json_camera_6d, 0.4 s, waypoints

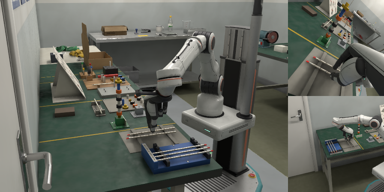R 33 131 1271, -2 94 35, -25 -35 90, 2, tips 21 49 177, 22 84 178, 9 62 106, -14 57 93, -31 56 84. Base. Camera 600, 0 -94 -33
{"arm": {"position": [0.033, 0.131, 1.271], "rotation": [-0.969, 0.069, -0.238, -0.247, -0.347, 0.905], "gripper": 0.002, "thumb": [0.021, 0.049, 0.177], "index": [0.022, 0.084, 0.178], "middle": [0.009, 0.062, 0.106], "ring": [-0.014, 0.057, 0.093], "little": [-0.031, 0.056, 0.084]}, "base": [0.000, 0.000, 0.000]}

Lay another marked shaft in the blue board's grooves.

{"arm": {"position": [0.032, 0.139, 1.275], "rotation": [-0.975, 0.068, -0.213, -0.224, -0.346, 0.911], "gripper": 0.003, "thumb": [0.021, 0.050, 0.177], "index": [0.022, 0.083, 0.178], "middle": [0.009, 0.062, 0.106], "ring": [-0.014, 0.058, 0.092], "little": [-0.030, 0.056, 0.084]}, "base": [0.000, 0.000, 0.000]}
